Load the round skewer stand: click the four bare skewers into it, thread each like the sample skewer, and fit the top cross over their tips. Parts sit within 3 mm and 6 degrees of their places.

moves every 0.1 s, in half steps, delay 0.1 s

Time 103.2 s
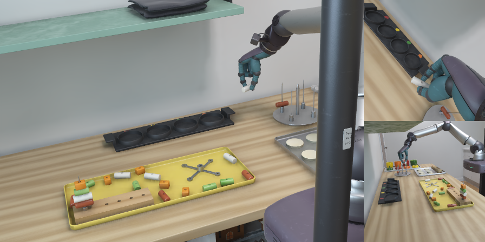C524 R543626594491599492436500577003t515534625i515562625m506543569r490540561l479540555e602556499

R616480593500552500500e493522521
R616486593500552500500e491532526
R614496592500552500500
R608512586501550498500
R583530566501538498500
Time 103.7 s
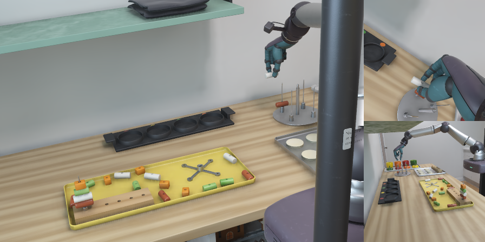C524 R566624612489599496467500594003t515534625i515562625m506543569r490540561l479540555e600560502

R553544542501526498500
R529538520
hold
R504508501
hold
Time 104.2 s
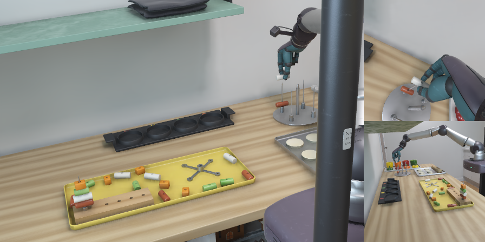C524 R575630619489599497481501598003t515534625i515562625m506543569r490540561l479540555e599567507

R499500497502500501500
hold
hold
hold
R499504497501500503500
R497510497503500503500
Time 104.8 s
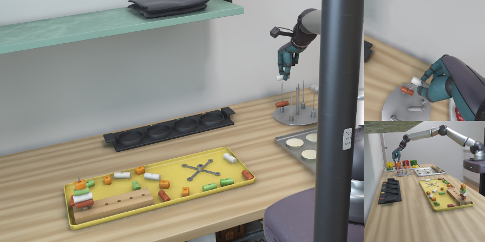C524 R575631619489599498481500598003t515534625i515562625m506543569r490540561l479540555e599567507

R497518497503500503500
R497524497503500503500
R499540497
R501558498
R501576498
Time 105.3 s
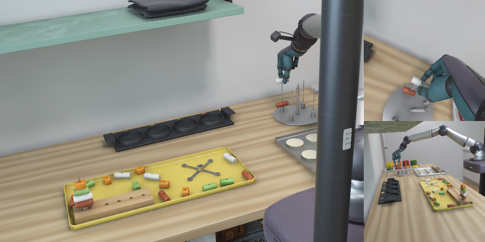C524 R574634619487599499481498598003t515534625i515562625m506543569r490540561l479540555e600567507

R501584498
R499576497
R499558497t500503499m500500499r500501499
R499534497t500501500i500499500r500501500
Rt500499500i500501500m500500501r500499500
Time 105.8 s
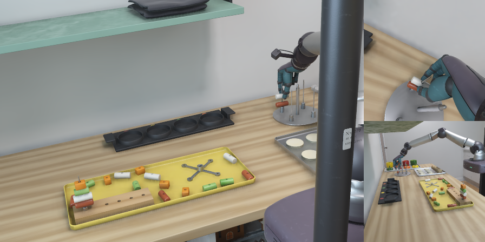C524 R575649619487599500481498598003t515534625i515562625m506543569r490541561l479540555e601573509

Rt500497500i500503500m500500501r500499500
Rt500495500i500505500
hold
Rt500496500i499501500m500500502r500500502l500500502
Rr500500503
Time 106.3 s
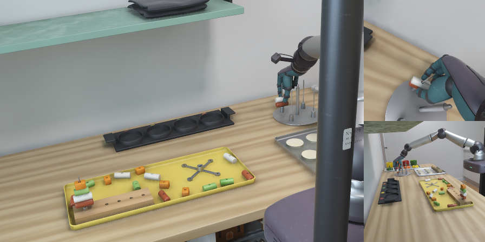C524 R574651619487599500481498598010t515529625i515567626m506544570r491540561l479540555e602574509

Ri500499500m500500502r500501503
Rm500500502r500500502l500500502
Rm500500502r500500502
Rm500500502
Rl501499501
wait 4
R499498497
hold
hold
R499472497
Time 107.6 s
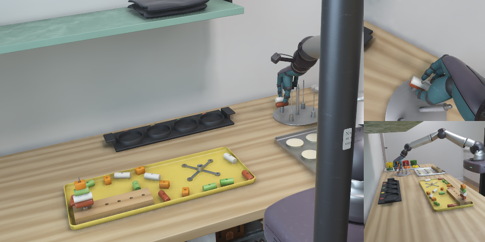C524 R574651619487599500481498598012t515527625i515566626m507543574r491540566l479539559e602574509

R499442497t501501500i500499500
R499402497
R496378492t500501500
R487376476500506494500e477430467
R473392455498514489500e461410455
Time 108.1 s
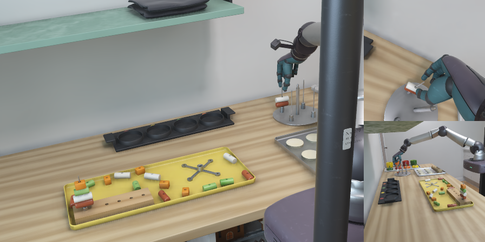C524 R574637619487599500481498598011t515528625i515565626m507543574r491540566l479539559e601569507

R454428423494526479500e434388439
R440460397492532474500e404380429
R429488379491536470500e384388424
R428502370490534467500
R428510365490530467500
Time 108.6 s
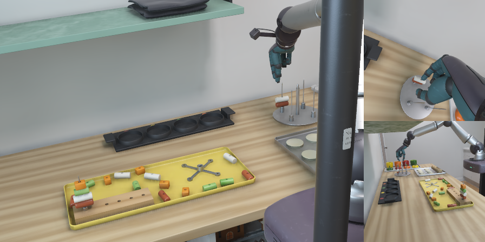C524 R564626603501600497499503600011t515528625i515565626m507543574r491540566l479539559e588548496

R428514365490526467500
R428518365488520466500
R428520365488514466500
R428524365486508468500
R426524365486504468500
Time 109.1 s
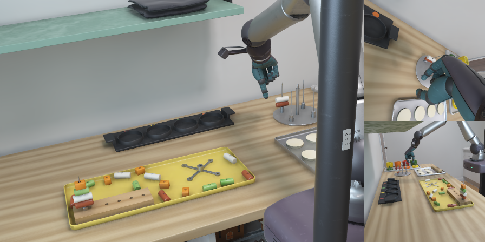C524 R552629580519598489514508599011t515528625i515565626m507543574r491540566l479539559e567536482

R425526367486500468500
R425526367486496468500
R428528365486490468500e457494472
R428530363486484468500
R430532364486480468500
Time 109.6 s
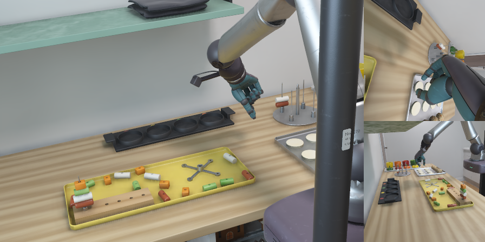C524 R537635551541589480516515598011t515528625i515565626m507543574r491540566l479539559e555533474

R430532364485474470500
R433536363487470470500
R435540362487464470500
R442550366489462471500
R449560377490462473500
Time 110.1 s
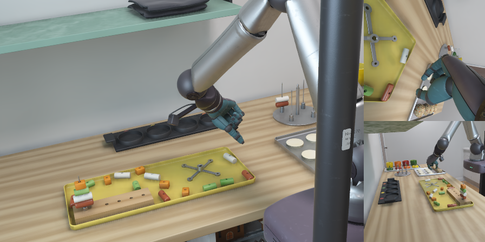C524 R524641525562576483501521598011t515528625i515565626m507543574r491540566l479539559e547533470

R463568405493470478500
R477566437496478486500
R490548467
R497528484
hold
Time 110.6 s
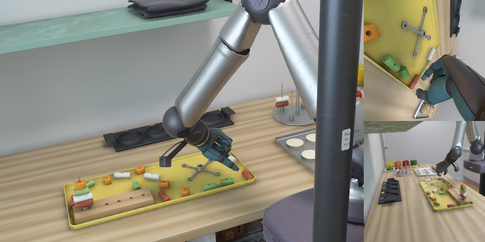C524 R518652511573568492487526596011t515528625i515565626m507543574r491540566l479539559e536537469

hold
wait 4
R504498501
hold
hold
R489508501499500502500
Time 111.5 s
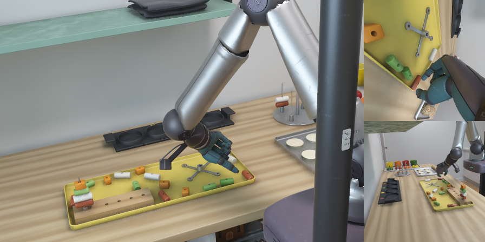C524 R517653511573568492487526596011t515528625i515565626m507543574r491540566l479539559e535538470

R475518500
R473528499
R482534498
R492534497e481524519
R499530497
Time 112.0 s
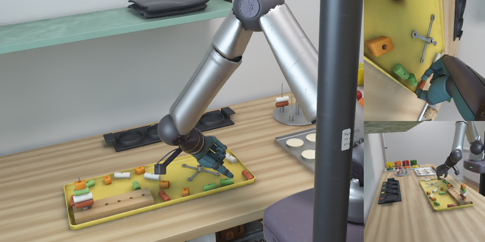C524 R514657511573568492487526596011t515528625i515565626m507543574r491540566l479539559e532541471

R501520498
hold
R503504499
Rt500506500i500495500
hold
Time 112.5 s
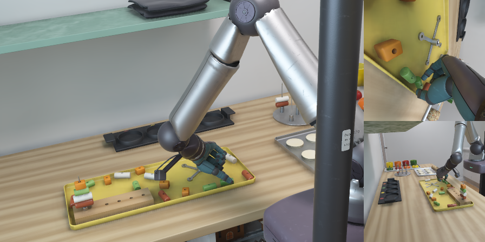C524 R513661511573568492486526596010t515529625i515565626m507543574r491540566l479539559e530543474

Rt500502499i500498499
Rt501505498i501495498m500500499r499500499l500500499
Ri501495499m500500497r499500497l500500498
Rl500500497
Rm500500497r500500497
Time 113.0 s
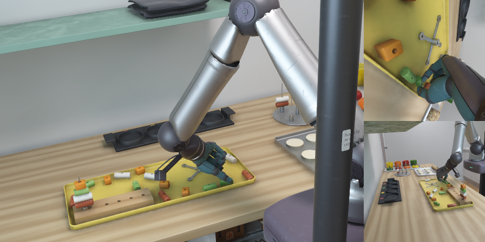C524 R513661511573568492486526596003t515534624i516561625m507543572r490540564l479539558e530544474

Rm500500497r500501498l500501498
hold
hold
R504474501500502500500
R506450506500504500500
R515432524500516500500
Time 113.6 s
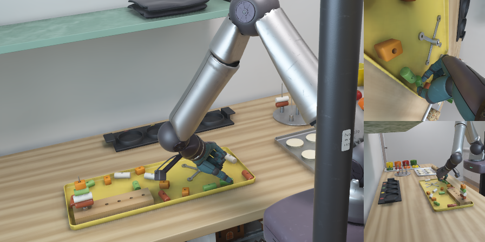C524 R513661511573568492487526596003t515534624i516560625m507543569r490541561l478540555e530543473

R529432546500528500500
R542444569500540500500
R551460585500548500500
R559474599500552500500
R568484610500554500500
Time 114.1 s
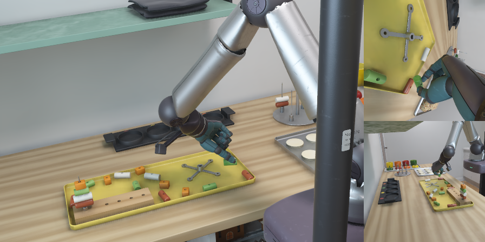C524 R518649519570568479504526597003t515534624i516560625m507543569r490541561l478540555e536540474

R575488621500552500500
R582492632500548500500e522546577
R584492637500540500500
R588494638500534500500
R588494638500524500500
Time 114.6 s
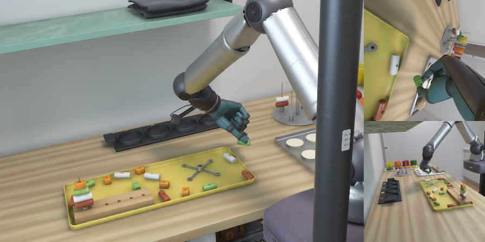C524 R532647542559568457536526590003t515534624i516560625m507543569r490541561l478540555e540547487

R587494635502516501500
R585492635502506501500
R585488635502498501500
R583486634502488501500
R583482634502480501500
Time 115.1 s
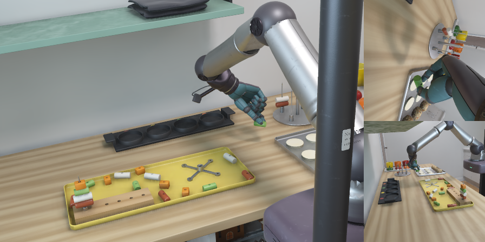C524 R547646568554568450545526585003t515534624i516560625m507543569r490541561l478540555e545558500

R579474633500470500500
R576466632501462498500
R569456625503456499500
R563446619502450501500
R554436607502446501500
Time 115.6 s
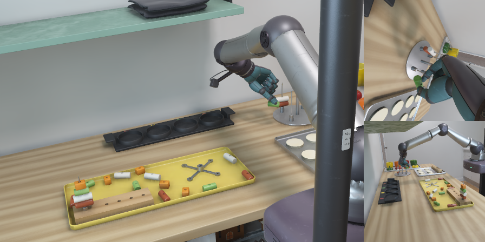C524 R563641594562568461529527592003t515534624i516560625m507543569r490541561l478540555e551568509

R547430598502444501500
R538432587502444501500
R530442578502448501500
R524470559502458501500e540506512
R516498539502470501500
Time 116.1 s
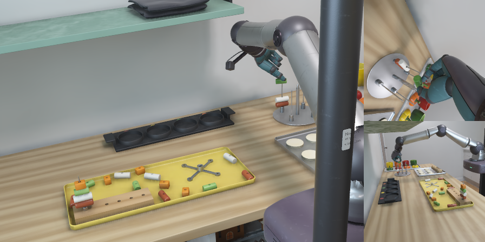C524 R572629614571569485495527596003t515534624i516560625m507543569r490541561l478540555e560569511

R509512522
R505510510501490498500
R501504503
R501500498500498500500
hold
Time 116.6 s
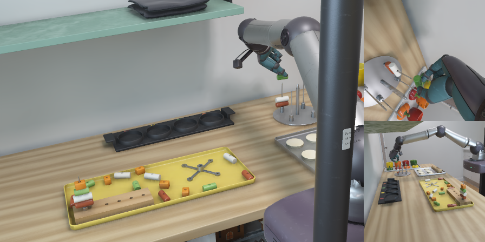C524 R574629620573568495482526595003t515534624i516560625m507543569r490541561l478540555e564570513

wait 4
R501498496
hold
hold
hold
R501502498496496499500
R498506499493494496500
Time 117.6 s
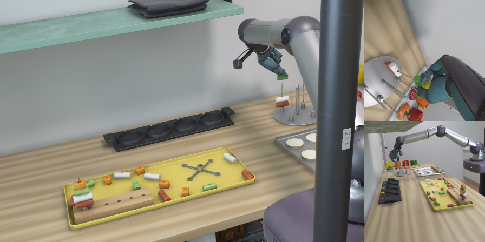C524 R574630620573568495482526595003t515534624i516560625m507543569r490541561l478540555e564569512

R498514499491492495500
R498520499
R498528499
R501536498
R501554498
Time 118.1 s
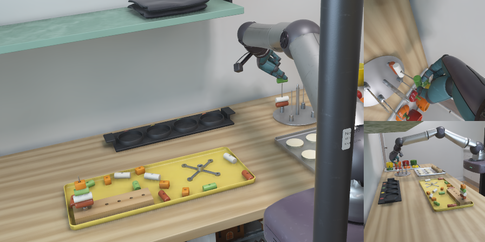C524 R574633620574567495479531593003t515534624i516560625m507543569r490541561l478540555e564572513

R501568498
R501566498
R501554498t500502500i500497499r500500499
R501532498t500501500i500499500r500500499
Rt500499500i500501500r500500501
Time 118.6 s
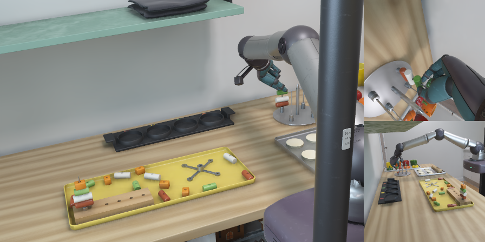C524 R574644621574567495479531593003t515533624i516560625m507543569r490541561l478540555e563576515

Rt500497500i500503500r500500501
Rt500496500i500505500
hold
Rt500498500m500500502r500500502l500500502
Rt500498500i499501500m500499503
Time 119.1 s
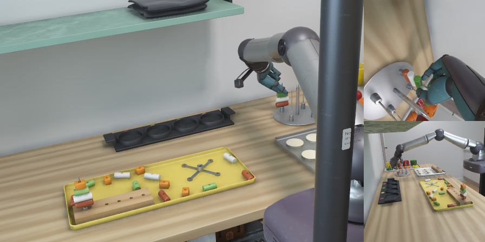C524 R574646620574567495479531593010t515529624i516566626m507543570r490541563l478540557e563576515

Rm500499503r500500502
Rm500500502r500500502l500500501
Rm500500502r500500502
Rm499501502l500500501
hold
Rl501499501
hold
R501494498
R501472498
R501444498
R499414496
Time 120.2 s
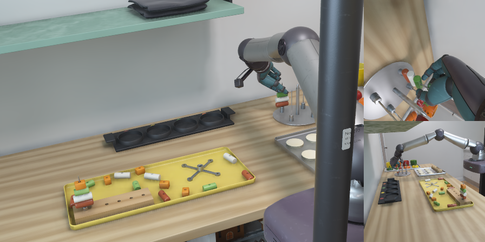C524 R574645621575566495479531593012t515528624i515566626m506543574r490541566l479539559e563576515

R492402491501500503500
R468430476502502507500
R444476460502502513500
R419520441504502520500e491446470
R409542427504500525500
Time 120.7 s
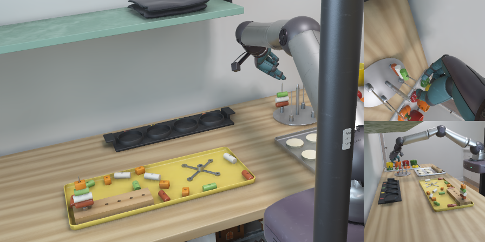C524 R571632619573568495479530593012t515528624i515566626m506543574r490541566l479539559e562569512

R405544408503498528500
R404538397500494530500
R405528387500492532500
R409518384497490533500
R412512379497486535500
